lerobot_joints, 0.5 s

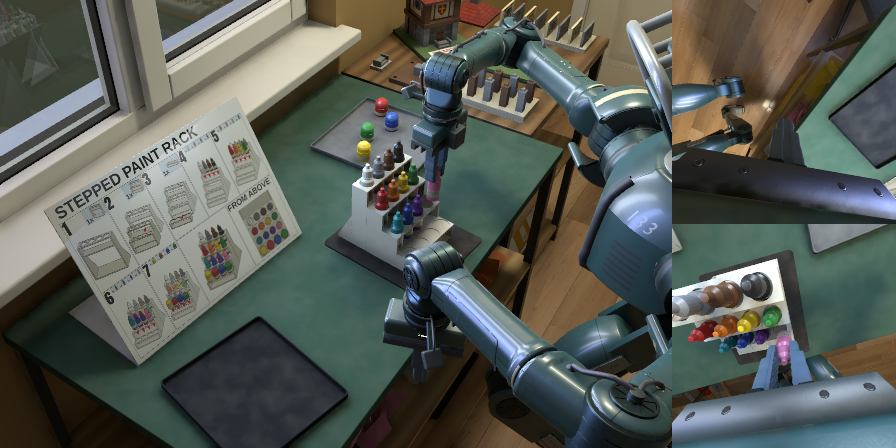R joints 99 68 -81 124 102 -102 98, 359 -274 913, 1 1 -100, -65 -76 -1, 17. L joints 113 42 -107 108 -74 84 -43, 429 163 883, 0 0 -100, 96 -27 0, 0. Torso joints 252. Base. Camera 564 838 1766, -1 -75 -66, -100 2 0
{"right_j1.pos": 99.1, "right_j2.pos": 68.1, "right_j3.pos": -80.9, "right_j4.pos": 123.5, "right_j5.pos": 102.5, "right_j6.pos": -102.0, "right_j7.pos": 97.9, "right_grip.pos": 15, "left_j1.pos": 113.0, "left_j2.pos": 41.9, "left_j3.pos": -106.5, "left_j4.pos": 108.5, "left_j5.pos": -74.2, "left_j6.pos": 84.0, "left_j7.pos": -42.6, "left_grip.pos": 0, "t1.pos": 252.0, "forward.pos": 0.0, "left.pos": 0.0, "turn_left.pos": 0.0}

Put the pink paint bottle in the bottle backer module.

{"right_j1.pos": 97.6, "right_j2.pos": 67.2, "right_j3.pos": -81.6, "right_j4.pos": 121.7, "right_j5.pos": 100.6, "right_j6.pos": -100.9, "right_j7.pos": 96.6, "right_grip.pos": 0, "left_j1.pos": 113.0, "left_j2.pos": 41.9, "left_j3.pos": -106.5, "left_j4.pos": 108.5, "left_j5.pos": -74.2, "left_j6.pos": 84.0, "left_j7.pos": -42.5, "left_grip.pos": 0, "t1.pos": 252.0, "forward.pos": -0.1, "left.pos": -0.1, "turn_left.pos": 0.0}
